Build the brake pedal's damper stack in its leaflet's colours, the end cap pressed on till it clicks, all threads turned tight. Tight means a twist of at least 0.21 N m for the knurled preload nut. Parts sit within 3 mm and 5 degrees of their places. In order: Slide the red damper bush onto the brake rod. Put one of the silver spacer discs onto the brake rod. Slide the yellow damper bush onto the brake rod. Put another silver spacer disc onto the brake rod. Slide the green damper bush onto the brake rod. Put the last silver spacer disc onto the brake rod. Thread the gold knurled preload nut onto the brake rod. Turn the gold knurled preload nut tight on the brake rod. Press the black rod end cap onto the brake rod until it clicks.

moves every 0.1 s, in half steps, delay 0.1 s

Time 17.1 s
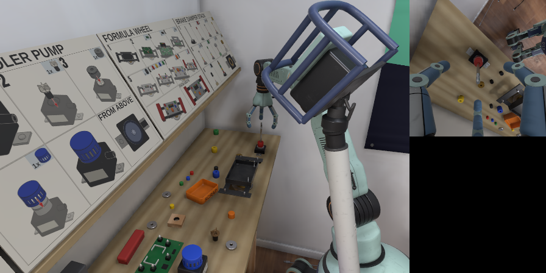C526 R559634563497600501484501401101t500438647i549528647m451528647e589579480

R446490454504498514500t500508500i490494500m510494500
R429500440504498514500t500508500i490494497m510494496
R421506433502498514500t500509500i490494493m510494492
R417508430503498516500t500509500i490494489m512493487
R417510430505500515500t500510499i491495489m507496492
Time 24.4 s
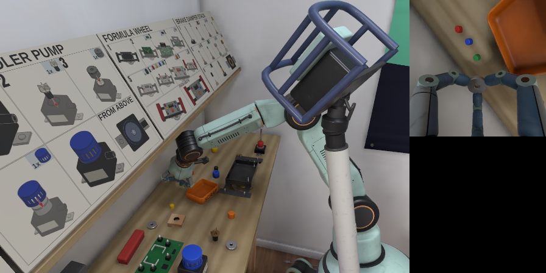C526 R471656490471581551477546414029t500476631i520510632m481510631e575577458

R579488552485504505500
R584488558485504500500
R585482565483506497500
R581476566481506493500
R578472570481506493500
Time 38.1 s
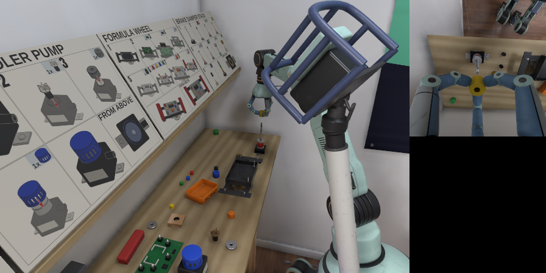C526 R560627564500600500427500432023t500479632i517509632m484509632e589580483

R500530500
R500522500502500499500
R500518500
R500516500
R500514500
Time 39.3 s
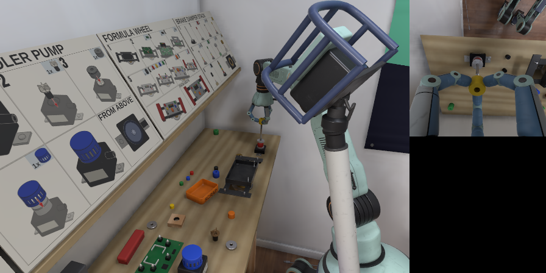C526 R561636564500600500427500432023t500479632i517509632m484509632e589580481

R500526500
R500528500
R500526500
R502516499
R504508498
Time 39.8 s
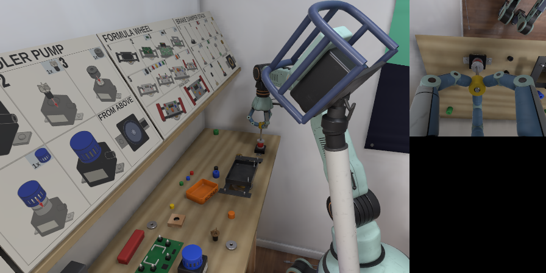C526 R561642564500600500427500432023t500479632i517509632m484509632e589579481

R501504502
R497504503
R498506501
R498506496
R500520496
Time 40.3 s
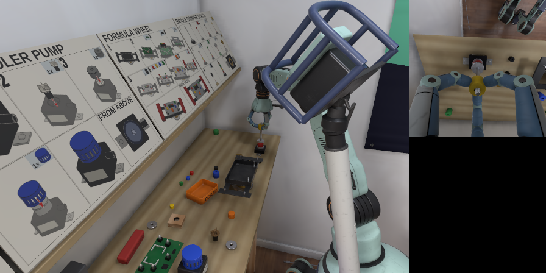C526 R560643564500600500427500432023t500480632i516509632m484509632e589579481

R502540499
R501552502
R501552502
R500542500
R502528499
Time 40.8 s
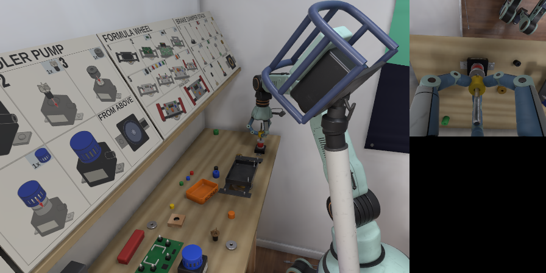C526 R560655564500600500427500432023t500479632i516509632m483508632e588580482

hold
R500504500t500503498i496498498m504498498
Rt500501499i499499499m502499499
R500500500t500499500i501500500m499500500
Rt500497500i503501500m497501500
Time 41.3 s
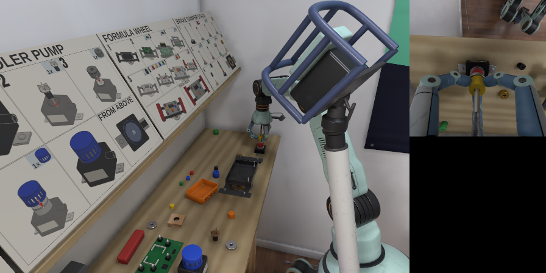C526 R560657564500600500427500432024t500479632i517510632m483509632e588580482

Rt500495501i504502500m496502500
Rt500489502i510506500m490507500
Rt500492501i508505500m492506500
Rt500496500
hold
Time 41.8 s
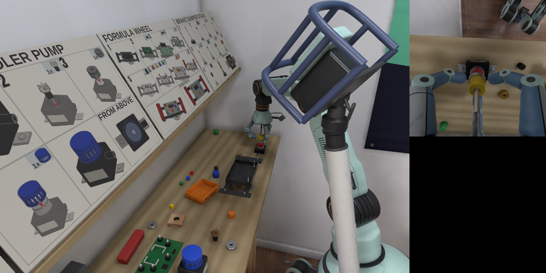C526 R561657564500600500427500432045t500469633i526515632m473515632e588580482

Ri501501501
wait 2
R500470500
R500440500
R500422500
R499418498
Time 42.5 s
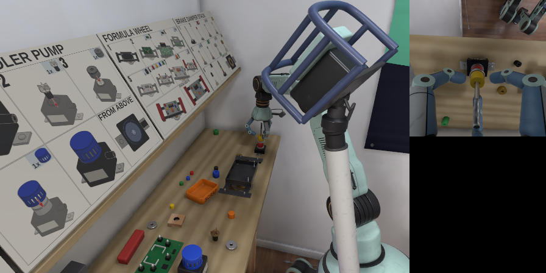C526 R561649564500600500427500432047t500469633i527516633m473515632e589579481

R496432495501500502500
R490446487503500503500
R474464468507500506500
R457474449508500507500
R445484433506500508500
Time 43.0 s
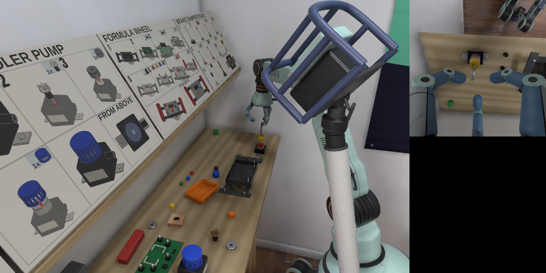C526 R556633559497600504427501432047t500469633i527516633m473515632e590576474

R436494423504500509500
R432504419503500512500
R431510421503500512500
R431514421501500513500
R432518423501498513500
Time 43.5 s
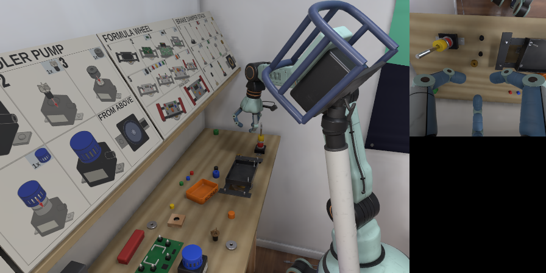C526 R538634538488599509427498432047t500469633i527516633m473515632e595571459

R431520421501498513500
R434518422501500513500
R431518421500500513500
R432518423500500513500
R432520423501500513500
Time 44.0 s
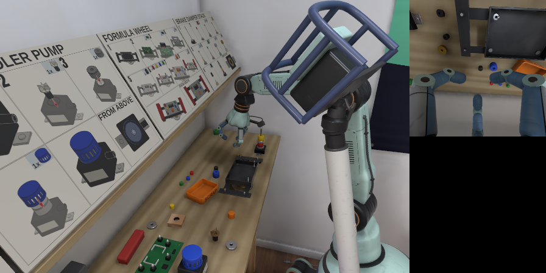C526 R519639517477597511428491431047t500469633i527516633m473516632e600569454

R432520423501498513500
R432520423501498513500
R431520421501500513500
R431522421501500513500
R432522423501498513500
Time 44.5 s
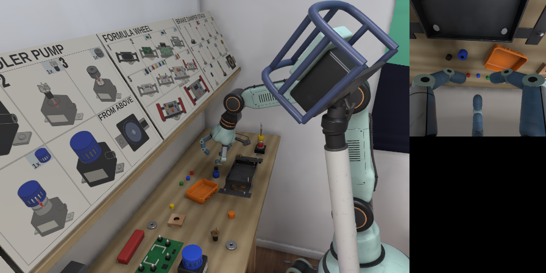C526 R500644496467593513429485431047t500469633i527516633m473516632e600569456

R430520424500498513500
R429520422500500513500
R429518422501500513500
R430518424501498513500
R429520422501498511500
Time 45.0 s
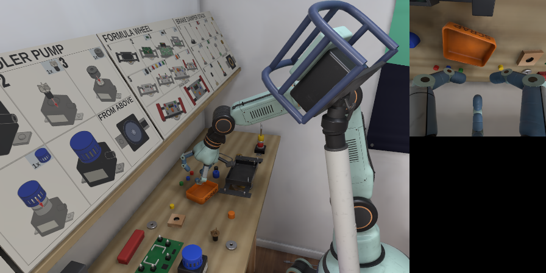C526 R481649475457589515432478430047t500469633i527516633m473516632e591571458

R430522424500500509500
R429526427501500506500
R433530430
R435534435499498498500
R441536443497498493500
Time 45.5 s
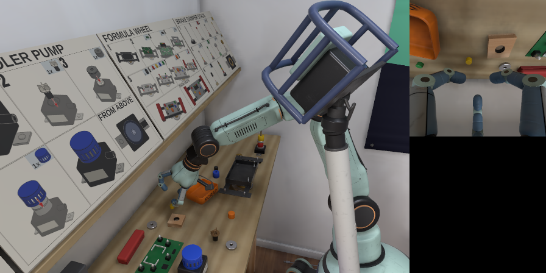C526 R462656454453587515433476430047t500469633i527516633m473516632e573577454

R448538453495500489500
R459534464494500487500
R477520480496498491500
hold
R502500499500500500500
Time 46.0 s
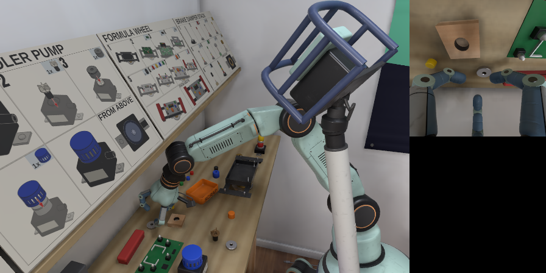C526 R452664445461591512431480430047t500469633i527516633m473516632e560585450

hold
hold
R489512496498500490500
R482522489495500480500
R480528489493500475500
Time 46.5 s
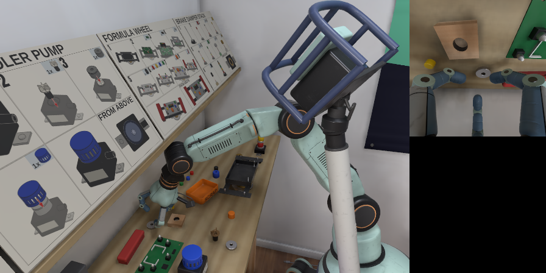C526 R451665444466593511430483431047t500469633i527516633m473516632e554588449

R486524493492500473500
R492522497489500472500
R493522499489500472500
R494520501492500473500
R496518500493500475500
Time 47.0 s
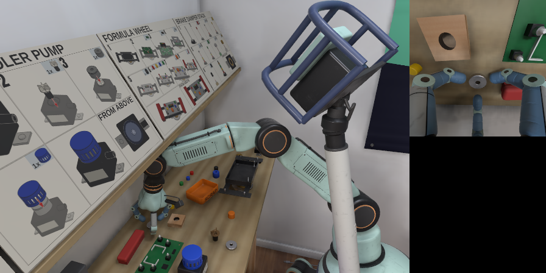C526 R449672442491600503427496432047t500469633i527516633m473516632e539604447

R499512498495500485500
R500506500
Ri498499499m502499499
Rt500502499i495497498m505497498
Rt500504499i493495497m507496498
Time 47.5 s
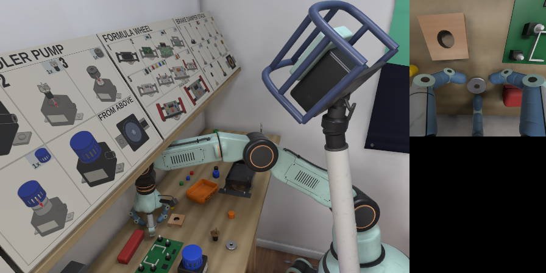C526 R449673442501600500427500432045t500470632i526515632m474515632e535609447

Rt500504499m506497498
Rt500506499i494496498m506497498
Rt500505499i495497499m505497499
hold
Rt500504499i496498499m504498499
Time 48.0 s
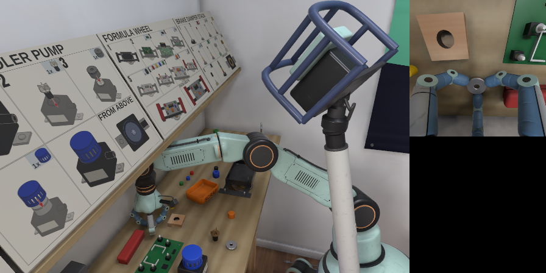C526 R449674442500600500427501432030t500475631i519510630m481511630e535609447

R500498500500500504500i495498499m505497499
R502490499505500515500t500504499
R504480500511500528500
R507472501511500534500i495497498
R511470504509500535500m505497497
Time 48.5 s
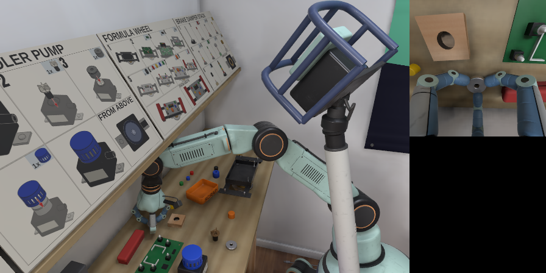C526 R449670442483598506428491432029t500476631i518511631m481511631e545596448

R516468510511500534500
R526464519511500534500
R542460534508498532500
R557456549505498524500
R566458562504498514500
